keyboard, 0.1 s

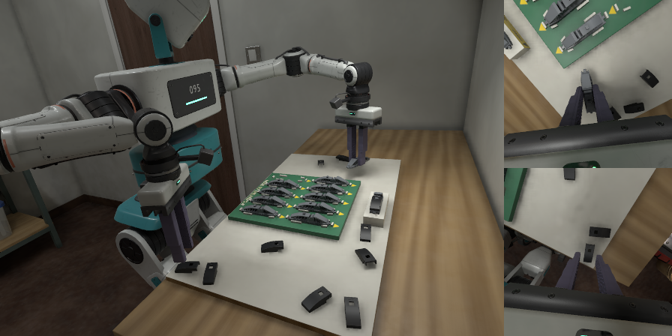R -187 362 499, 0 100 0, -13 0 -99, 34. L 288 361 867, 0 100 0, -60 0 80, 22. Base. Camera 426, -5 37 93, 99 12 0

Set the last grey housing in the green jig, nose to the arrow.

L> a13 r7 q7 x22
